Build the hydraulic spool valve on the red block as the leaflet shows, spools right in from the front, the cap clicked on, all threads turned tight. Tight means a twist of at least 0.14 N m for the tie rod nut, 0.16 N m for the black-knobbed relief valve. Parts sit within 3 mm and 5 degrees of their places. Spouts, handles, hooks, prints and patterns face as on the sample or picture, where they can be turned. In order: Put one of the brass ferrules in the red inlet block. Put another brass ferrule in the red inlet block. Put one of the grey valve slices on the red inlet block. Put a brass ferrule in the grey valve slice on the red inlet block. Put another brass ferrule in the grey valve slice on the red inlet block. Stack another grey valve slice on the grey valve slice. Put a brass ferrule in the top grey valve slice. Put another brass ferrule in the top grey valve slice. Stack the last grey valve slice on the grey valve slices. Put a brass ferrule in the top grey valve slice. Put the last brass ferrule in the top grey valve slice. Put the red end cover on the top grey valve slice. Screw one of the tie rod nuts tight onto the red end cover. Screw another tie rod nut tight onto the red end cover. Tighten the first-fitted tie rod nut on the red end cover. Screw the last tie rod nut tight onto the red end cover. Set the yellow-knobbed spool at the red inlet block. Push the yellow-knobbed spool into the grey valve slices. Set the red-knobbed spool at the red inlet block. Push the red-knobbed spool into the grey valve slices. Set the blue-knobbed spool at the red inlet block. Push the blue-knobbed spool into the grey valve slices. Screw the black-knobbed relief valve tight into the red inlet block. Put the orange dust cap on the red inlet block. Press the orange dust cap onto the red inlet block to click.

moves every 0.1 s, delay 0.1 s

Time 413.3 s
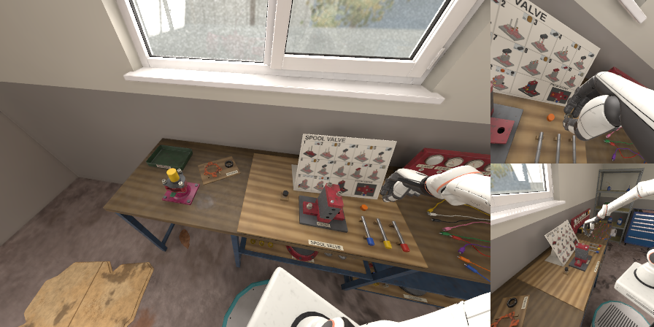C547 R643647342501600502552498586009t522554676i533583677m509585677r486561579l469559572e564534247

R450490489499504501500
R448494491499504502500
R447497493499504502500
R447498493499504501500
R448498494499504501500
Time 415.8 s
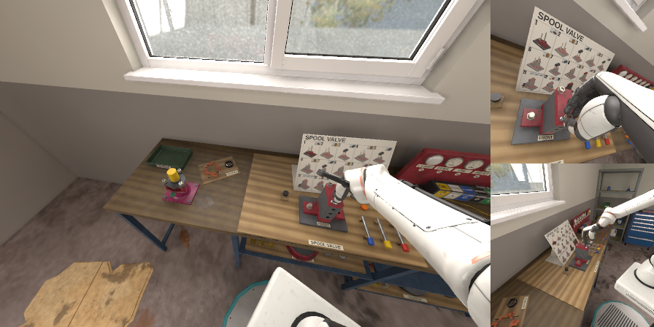C547 R590644338500600500563500578009t522553676i533582678m509584677r486561579l469559572e544532222

R496504501500501501500
R499505500500502501500
R500503500500510501500
R499500499500519500500
R499499500500524499500t501505499m499495499l501500501
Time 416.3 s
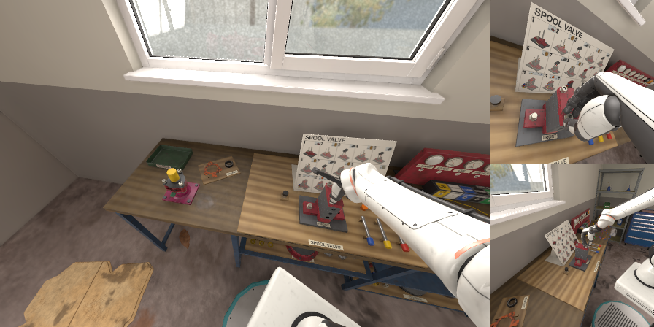C547 R588646339499600500571501571009t521553676i534582678m509585677r486561579l469559572e545532224

R500499500500525499500t502506498m499494498
R500500500500533500500t502507498i499498499
R501500501500543500500
R501500501499549500500i499496499m500495498
R501500501499551500500t501507498
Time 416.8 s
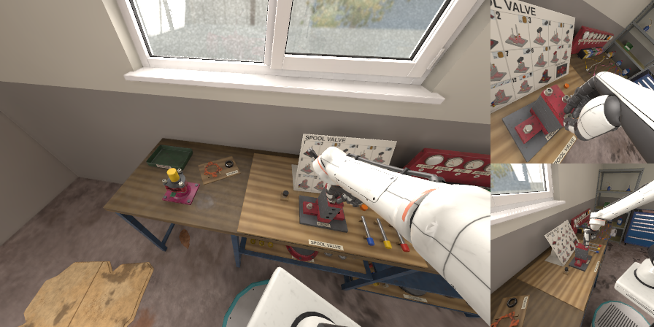C547 R588646339499600501599500514007t522554676i533583678m508583677r486561580l469560573e548531236

R501500501499551500500
R502500500499551500500
R502500500499552501500
R502500500499552501500
R503500499499552501500
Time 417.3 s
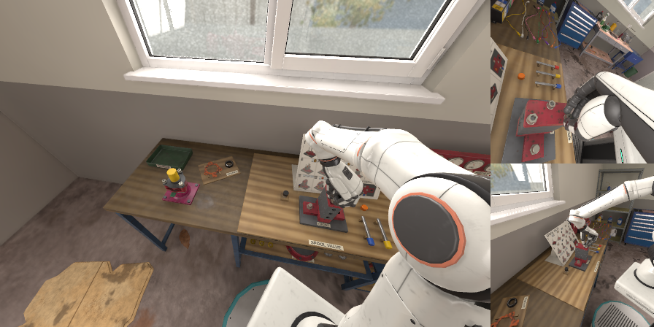C547 R589646340500600501568501427007t522554676i533582678m508582677r486561580l469560573e551537264

R503501499500552501500
R503501498500552501500
R503500498500552501500
R503501498500552501500t502509498i499496499m500497499
R503501497501551501500
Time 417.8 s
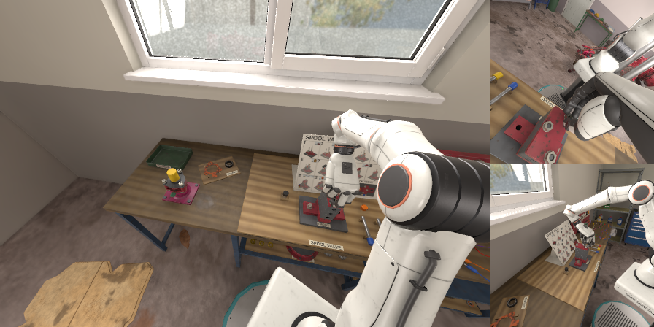C547 R590646340501600500478500402007t521554676i533582678m508582677r486561580l469560573e561546280

R503500497501551501500
R503500497501551501500
R502501497501536501500
R501500498502516501500
hold
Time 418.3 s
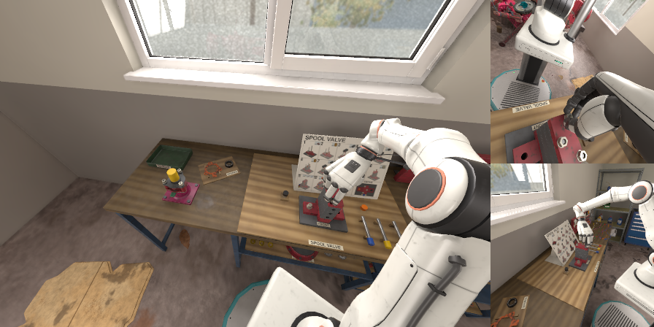C547 R590646340501600499415500448007t522555676i534582678m508583677r486561580l469560573e571547277

hold
R501501498t501505498i499497499m500497499
Rt500501500i500499500m500499500
Rt500499500i500501500m500501500
Rt500499500i500502500m500502500
R501501499500500500500t500498500i500502500m500502500
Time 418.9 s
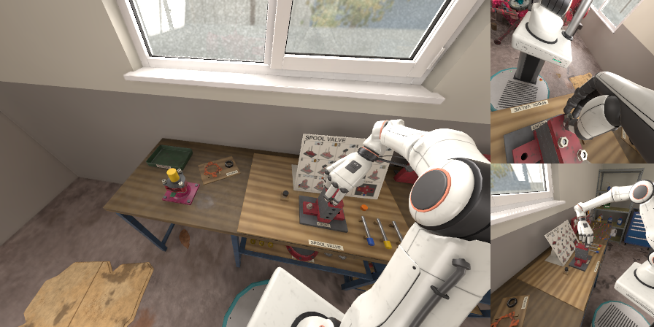C547 R590646340500600500414500449009t521553676i534583679m508584677r486561580l469560573e571546275

Rt500497500i500503500m500503500
Rm500503500
R500499498i500502500
hold
R500499498
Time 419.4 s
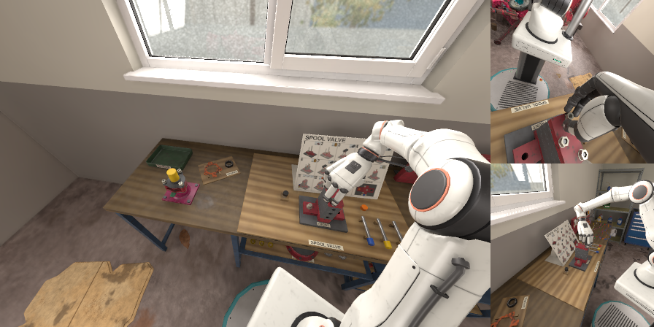C547 R590646339500600500414500449016t521551676i534587679m508588677r486561580l469560573e571546276

R500499497500493500500
R499499498500473500500m500499500
R498498499500455500500
R498498500499448500500r501500500l499500500
R498498500499447499500t500498500i500499499r501498506l499500503
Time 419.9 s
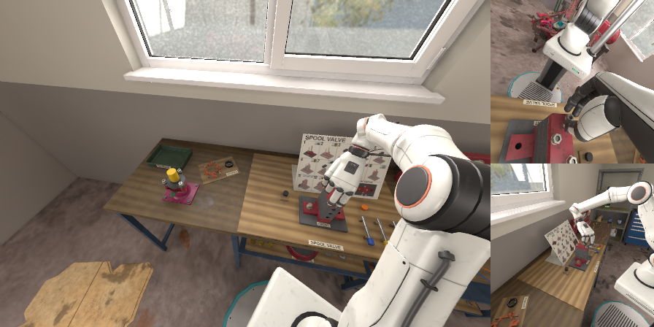C547 R590646339500600501446501416016t521550676i534587679m508587677r486561580l469559573e568547278

R498498500499447499500t500498500m500498500
R497497499499447499500t500498500r499498503l501499502
R498497499499446499500m501499500r499499503l502497505
R498497499499447499500t500499500r499501504l501498504
R498498499500446499500r500500505l500500504
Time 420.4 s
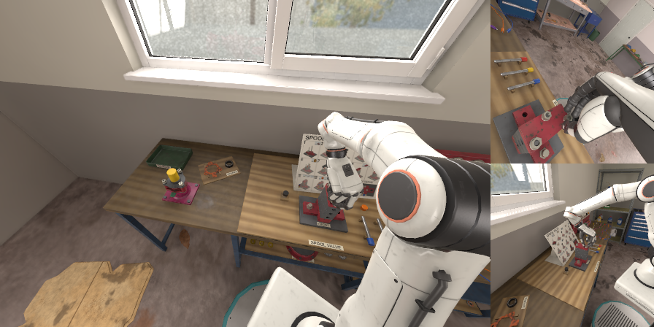C547 R589645339499600500542501409017t521548676i534586678m509586677r486558586l469557578e556542274

R498499499500447499500r500501504l500500502
R498499498500447499500r500500503l500500502
R499499498500446499500r500500503l500500502
R499499497501447500500r500499502l501500502
R499500497501448500500
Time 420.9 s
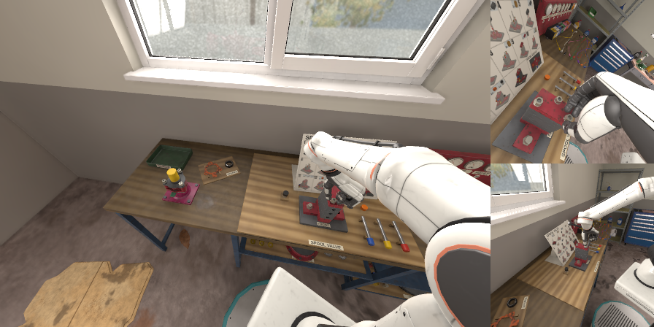C547 R589646339500600499599500487017t521547676i534586678m509586677r486558592l469557582e549533251

R499500497501449500500r500499501l501499501
R499500497501454500500t500502500i500498500m500498500l501498502
R499500498502472500500t500504500i500496500m500496500
Rm500501500
Rt500503500i500496500
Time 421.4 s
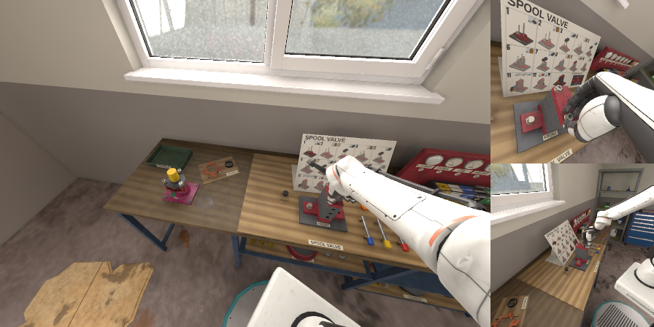C546 R588646339500600499582501557013t521550676i534584678m509585678r486557594l470555585e547531228

R500500500501504500500t501506498i499498499m500496498r500500499l500500499
R500500500500520500500t502518493i498492497m499488496r500500496l500501497
R501500500500538500500t503530487i497487494m499482493l501500496
R501499501500549500500t504533485i497484493m499482492r500500496l501501496
R501499501500553500500t503532486r500500496l501501496
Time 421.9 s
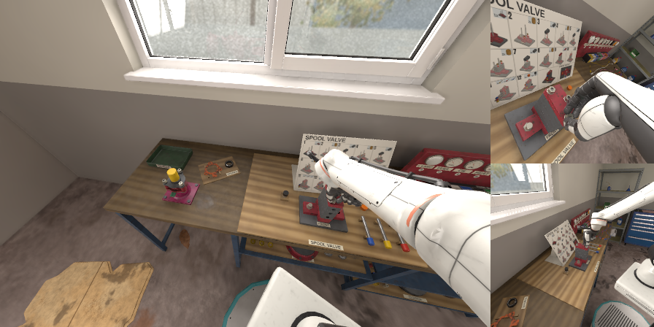C547 R588646339500600500597500522006t522555675i533580677m509583677r486557590l470556581e548531234

R502500501500553500500i497485494m499482492r500500496
R503500500500554500500t504532486r500501496l500501497
R503500499499554501500t504531486i497486495r500501496l500501497
R503501499499554501500t503530487i497487495m500485492r499501496l500501497
R503502498499554501500t503527489i497488496m500487494r499501496l500501497
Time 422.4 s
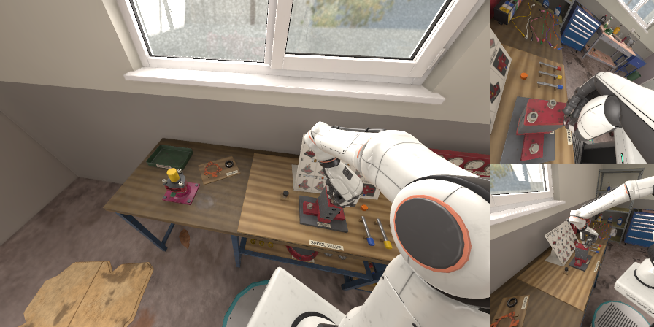C547 R589646340500600501571500430001t522558674i534579676m508581677r486558584l470558576e551537263

R504505498500554501500t502516493i498492497m500489494l500501497
R504505498500554501500t502514494i498494497m500490495r500502498l500501498
R503505497500553501500t502511496i499495498m500492496
R503505497500554501500t502510496i499496498r500502499
R504505497500554501500t502509497i499496499r499502499
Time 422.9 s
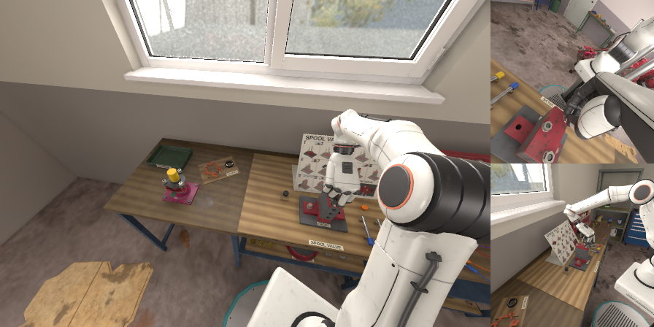C547 R590645340501600501479501402000t522564672i533577675m508580677r486560580l469559573e561546279

R504506496500553501500m500493497
R503506496501551501500
R503506496501536501500t501504498i499498499m500495497r500499502l501499502
R503506497501514501500t500494502i500504501m501500499l501499504
R502505497t500485504i501508502m501505501r500498507l501499507
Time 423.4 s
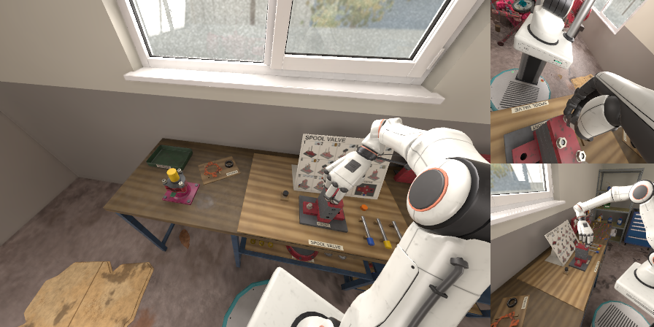C547 R590645340500600499414500449000t521564672i533577676m508580677r485560581l469559573e571546276

Rt500482505i501509502m501506501r500497511l501497510
Rt500480506i501508502m500506502
Rt501478506i500503501m500502501r500499506
Rt501476506
R501505499500498501500t501486503i500499500
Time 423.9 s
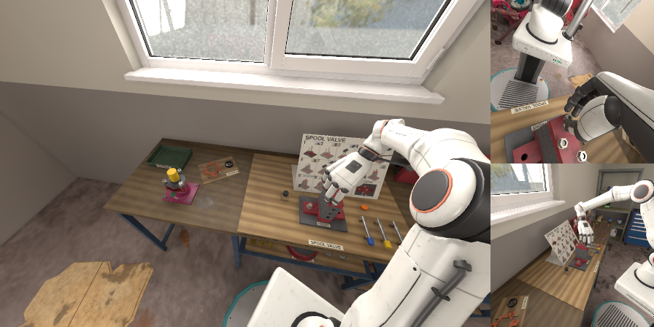C547 R590646339501600500414500448020t522546677i534587678m509587678r486557593l470555584e571546275

R500499499500481500500t500502500
R499497499500460500500t499508498m500499499
R498498500500448500500m500498499
R498498500500445499500
R498497500499444499500
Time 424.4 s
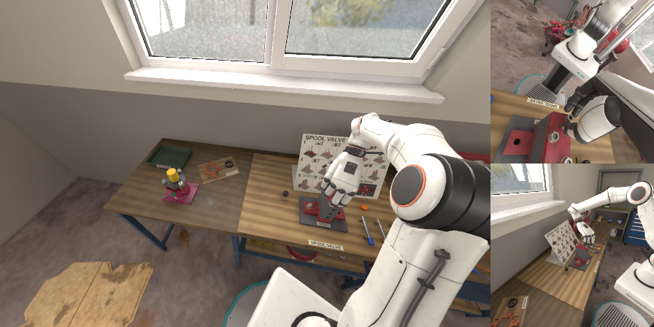C547 R590646339499600501459501409019t521546676i534587678m509586678r486557593l470555584e567547279

R498497500499445499500t500501500
R498498500499445499500
R498497499499445499500
R498497498500446499500
R498498498500445499500m500501500
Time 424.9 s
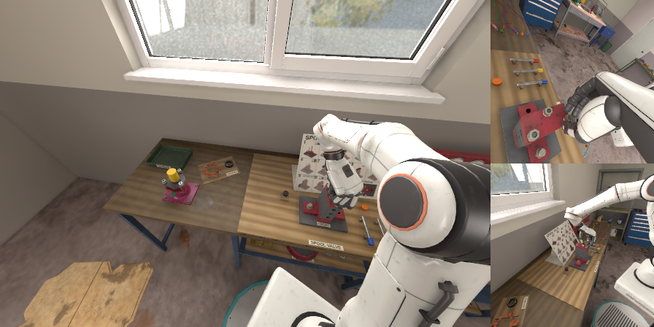C547 R589646339499600500557501418018t521547676i534587678m509586678r486557593l470555584e554541272

R498499498500444499500
R498499498500445499500
R499499498501446499500
R499499497501448500500
R499500497501452500500
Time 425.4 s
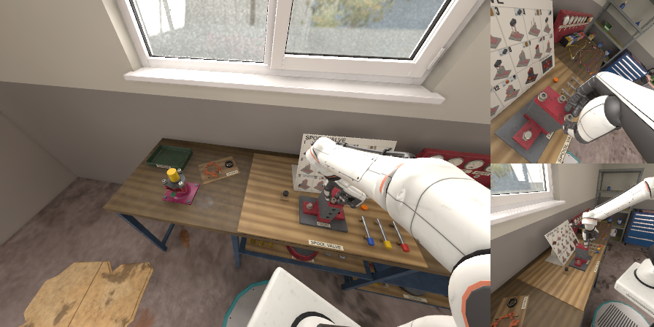C547 R589646339500600499600500507018t521547676i534586678m509587678r486557593l470555584e549532245

R499500497501458500500
R499500498501462500500
R500499499502475500500
R501498499502491500500m500499500
hold
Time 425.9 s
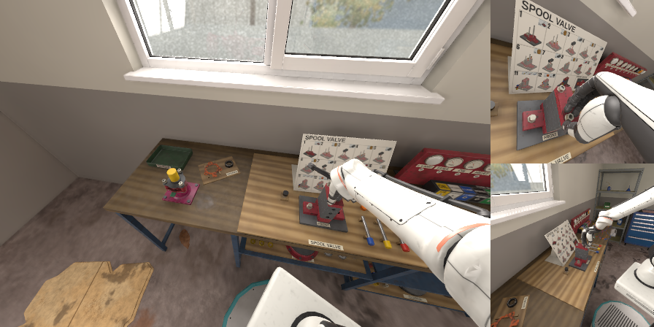C546 R588646339500600499576500565019t521547676i534587678m509587678r486557593l470555584e546531227

Rm500498500
Rt500501500i500497500m500499500
R500500499t500504500i500494500
R500501499t500504500
Rt500504500
R501500499500501500500t501505498i499497498m500496498
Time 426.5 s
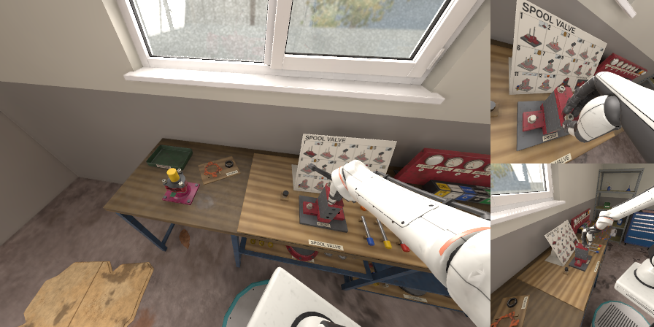C547 R588647339500600500576500565013t521550676i534582678m509587678r486557593l470555584e546531226

R500500499500514500500t502515495i498492497m500490496r500501497l500501497
R500500500500530500500t502520492i498490496m499488495r500500496l501501496
R501499500500539500500t502523491i497487495m499487494r500500496
R501499500500545500500t503528488i497485494m499485493r500500496l501501496
R502499500500551500500t503531486i496484493m499484492r500501496
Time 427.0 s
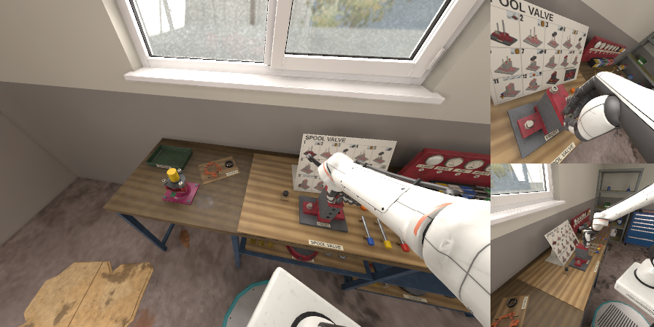C547 R588647339500600500594500533006t522555675i534579677m508584677r486557590l470556581e548531234

R502499500499554500500t503530487m499485493r500501496l501501497
R503499500499554500500r500501496l500501497
R503500499499555501500t503528488i497484494m500488495r500501496l500501497
R503500498500556501500t502527489i497485494m501489495r500501496l500501497
R503500497500556501500t502525490i497486495m501490496r500501497l500501497
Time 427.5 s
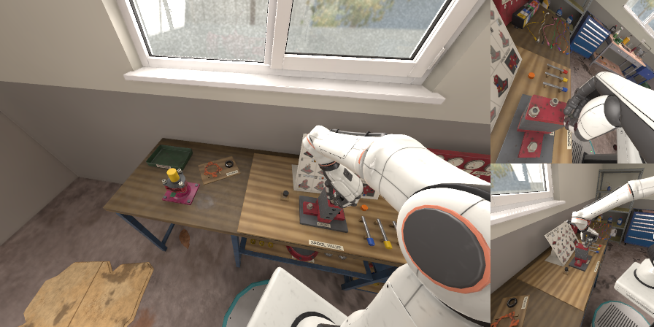C547 R589647339501600501579500439004t522555675i533578677m507581676r486558583l470558575e551537262

R503500497500555501500t502523491i497488495m501491496r499501497
R503500497500555501500t501521492i497489496m500492497r499502498
R503500497500555501500t501519493i497490496m500493497
R503501497500556501500t501518494i498491497m500494498
R503501496501555501500t501517494
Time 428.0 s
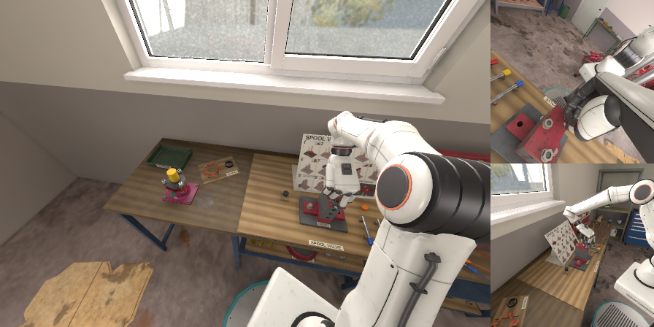C547 R590647339501600500487500401005t521554675i534578677m508582677r486560580l469559573e562547280

R503501496501555501500i498492497
R502501497501551501500t501513496i498494498m500496499
R502501497501532501500t501505499i499498500m500498500
Rt500499500i500501500m500501500
Rt501499500
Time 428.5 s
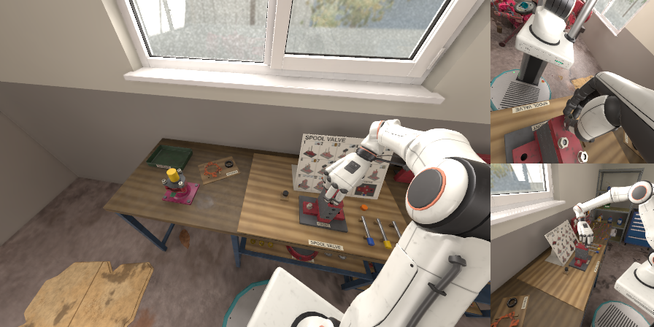C547 R590647339500600499415499448006t520553676i534578678m508582677r486560580l469559572e571547276

Rt501498500i500502500m500502500
Rt501498500i500503500m500502500
Ri500503500m500503501
Rm500502500
hold
R500498499
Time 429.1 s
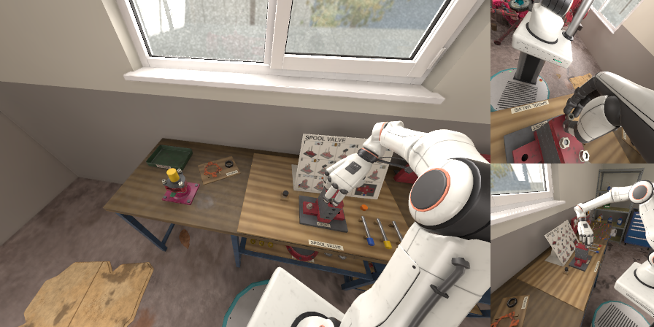C547 R590647339500600500414499449013t521550676i534582678m508587677r486560580l469559572e571546276

R500498499500496499500r501500500l499500500
R500498499500477499500
R499498499500457500500m500499500
R498498500500447500500r499500500l501500500
R497498500499445500500m500498499
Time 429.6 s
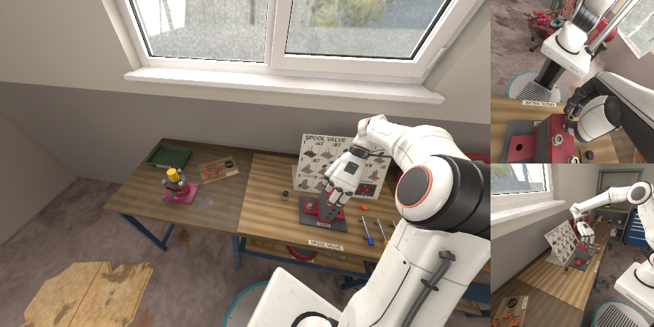C547 R590647339500600501444501417013t521550676i534582678m508587677r487560580l468559572e568547278

R497497500499445499500t500499500i500503500m500499500r499499502l502499503
R498497500499445499500m500498500
R498497499499445499500i500502500r500499502l501499502
R499498499499445499500t500499500i500501500m501500500r500498506l500499502
R498498498500445499500t500498501m501501501r500498506l500499502
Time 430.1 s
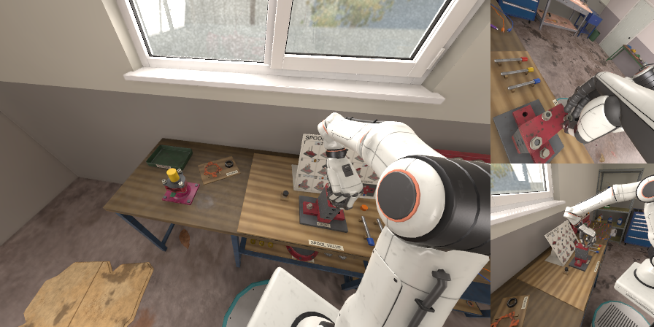C547 R589646339499600500543501410015t521549676i534585678m508585677r486559582l469558575e556543274

R498498498500445499500i500501500r500499504l502496505
R498498498500445499500r500500503l502497505
R499499498500446499500r500500503
R499500498501447500500r500500503l500500502
R498500497501449500500r500500503l500500502
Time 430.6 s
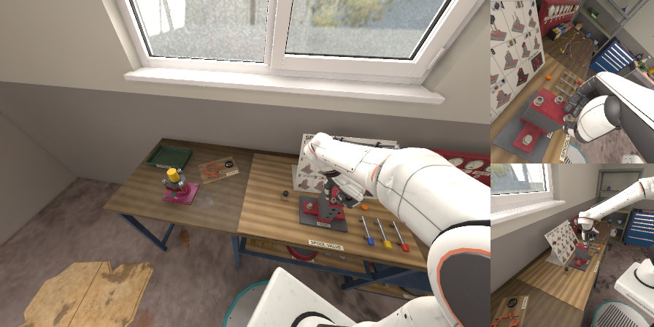C547 R589646339500600499600500490018t521547677i534586678m509586678r486557590l470554581e549533250

R499499497501454500500r500500503
R499499497501459500500r500500503l500501502
R500500498501464500500t501503500i500499500m500498500l500501502
R500500499502477500500t501506500i500496500m500499500
R500500499502491500500m500499500
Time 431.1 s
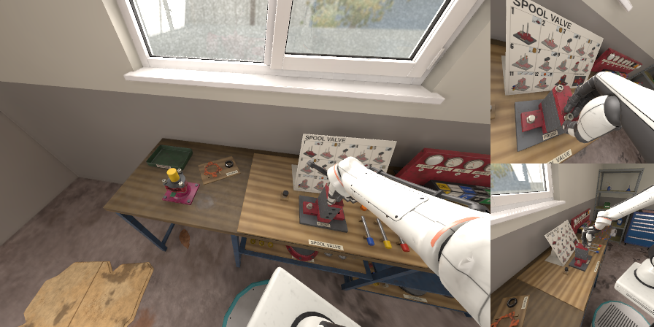C546 R588647339500600498578501563016t521548677i534585678m509585678r486557594l469555584e547531228

Rt500503500i500496500m500501500
R500500500501503500500t500507497i499498499m500496498r500500499l501501499
R500500500501516501500t502517493i498494497m499490496r500500496l501501497
R500500500500531500500t503526490i497490496m499485494l501501496
R501499501500541500500t504529488i497487495m499484493r500500496l501501496
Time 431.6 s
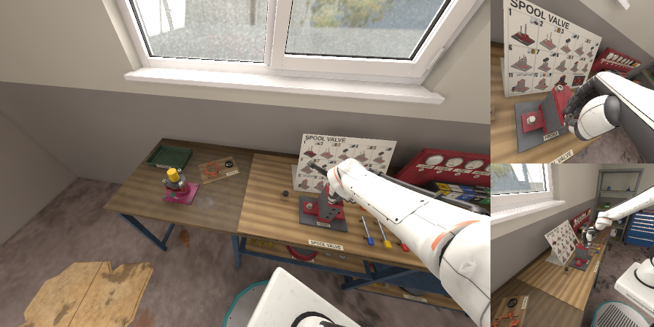C546 R588647339499600500585500553007t522555675i533581677m508584677r486557592l470556582e546531228

R501499501500547500500t503532486i497484494m500482492r500500496l501501496
R502499501500551500500i497485494m500483492r500500496
R502499500499554500500t503531487r500501496l500501497
R503499500499555500500t502530487i498487495r500501496l500501497
R503499499499556501500t502527489i498488496m499485493r500501496l500501497
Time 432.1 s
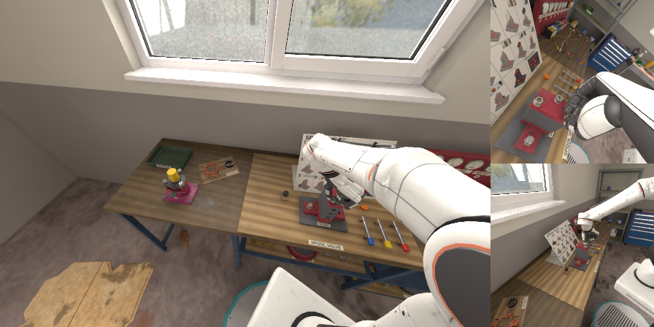C547 R589647339501600501594500465006t522555676i533580677m509584678r486558586l470558577e549533251

R503499498500556501500t502526490i498490496m499486493r500501496l500501497
R503500498500556501500t501524491i498491497m499487494r499501497l500501497
R503500497500556501500t501522492i498492497r499501497
R503500497500555501500t501521492i498493497m500489495r499502498
R503500497500555501500t501521492
